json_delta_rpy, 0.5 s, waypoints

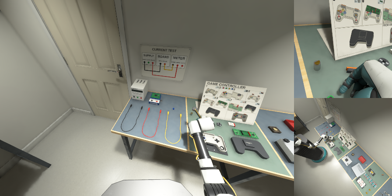R 539 -389 41, 36 21 -91, 49 -87 -1, 11, tips 15 28 124, 15 65 125, 7 44 74, -10 40 66, -22 39 59. Base. Camera 85 -5 691, 76 -1 -66, -1 -100 0

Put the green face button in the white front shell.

{"arm": {"position": {"x": 14.9, "y": 7.0, "z": -20.2}, "thumb": {"thumb_x": 0.1, "thumb_y": -0.2, "thumb_z": 0.0}, "index": {"index_x": -0.2, "index_y": 0.3, "index_z": -0.1}, "middle": {"middle_x": 0.0, "middle_y": -0.1, "middle_z": 0.0}, "ring": {"ring_x": 0.0, "ring_y": 0.0, "ring_z": 0.1}, "little": {"little_x": 0.1, "little_y": 0.2, "little_z": -0.1}}, "base": {"forward": -0.1, "left": -0.2, "turn_left": 0.0}}
